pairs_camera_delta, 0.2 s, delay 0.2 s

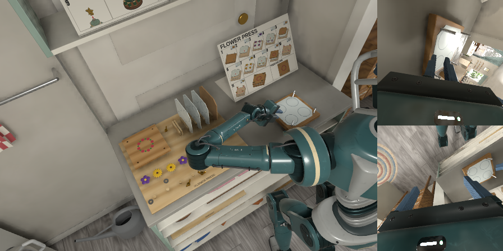R 718 -202 880, 12 60 79, -98 20 0, 110. L 406 -52 1148, 75 0 66, 42 -76 -49, 20. Base. Camera 980, -12 -60 -79

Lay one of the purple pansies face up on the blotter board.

R: position x=+0 y=+0 z=+0 | L: position x=-64 y=+17 z=-17 rotation rx=+4.0 ry=+0.0 rz=+20.3 grip=+36 | base forward=+0 left=+0 turn_left=+0.0
